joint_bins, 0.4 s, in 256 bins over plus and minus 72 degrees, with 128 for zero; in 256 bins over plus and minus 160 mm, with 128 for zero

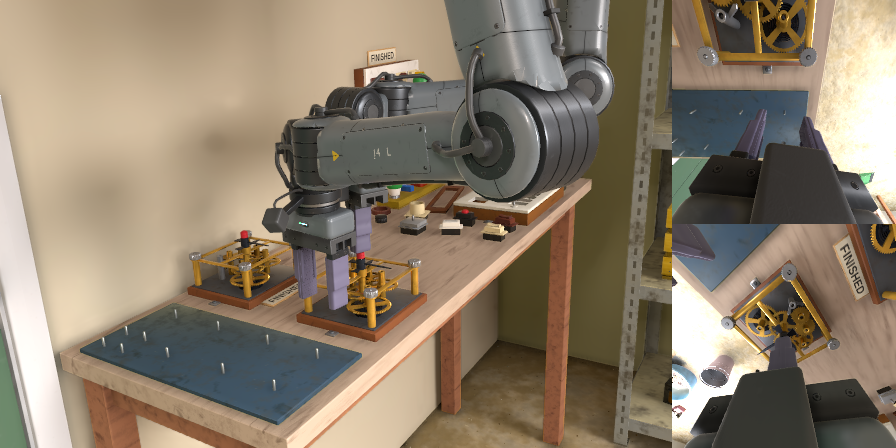R joints -5 0 -32 98 -47 -94 14, 290 1 110, 0 0 -100, 90 -43 0, 0. L joints -24 8 -15 112 -25 -87 -57, 258 150 89, 0 0 -100, -98 17 0, 50. Torso joints 653. Base. Camera -259 836 455, 55 -78 -30, -82 -56 -6

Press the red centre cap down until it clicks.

127 127 129 129 128 127 127 0 128 128 128 128 128 128 128 134 127 128 128 128
